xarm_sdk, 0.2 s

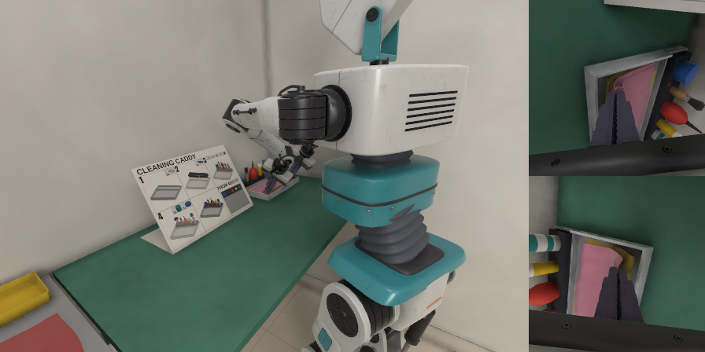R 704 -168 41, 53 22 -82, -73 -36 -57, 2. L 622 5 41, 65 -3 -76, 65 53 54, 3. Base. Camera -364 553 480, 84 -45 -32, -49 -87 -5
right.set_servo_cartesian([704.3, -168.4, 40.8, -144.9, -1.8, -64.9])
right.set_gripper_position(15)
left.set_servo_cartesian([622.0, 5.2, 41.4, 144.6, 21.7, 114.6])
left.set_gripper_position(17)
base.move(0.0, 0.0, 0.0)

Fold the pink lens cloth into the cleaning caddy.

right.set_servo_cartesian([704.4, -168.5, 40.9, -144.9, -1.8, -64.9])
right.set_gripper_position(95)
left.set_servo_cartesian([622.0, 5.2, 41.6, 144.6, 21.7, 114.7])
left.set_gripper_position(90)
base.move(-0.2, 0.0, 0.0)
